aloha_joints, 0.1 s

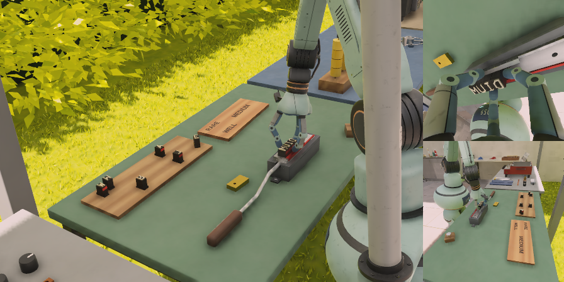R joints 41 25 122 25 39 88, 291 -211 76, 0 24 -97, -87 -48 -12, 38, tips 0 -27 146, 24 14 147, -23 13 146. Torso joints 283. Base. Camera -230 879 745, 52 -71 -48, -82 -56 -5
[0.717, 0.441, 2.130, 0.429, 0.685, 1.540, 0.27, 0.000, -0.027, 0.146, 0.024, 0.014, 0.147, -0.023, 0.013, 0.146, 0.283, 0.000, 0.000, 0.000]

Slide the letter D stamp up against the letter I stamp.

[0.719, 0.422, 2.130, 0.418, 0.704, 1.548, 0.25, 0.000, -0.025, 0.146, 0.021, 0.012, 0.145, -0.021, 0.012, 0.145, 0.283, 0.000, 0.000, 0.000]
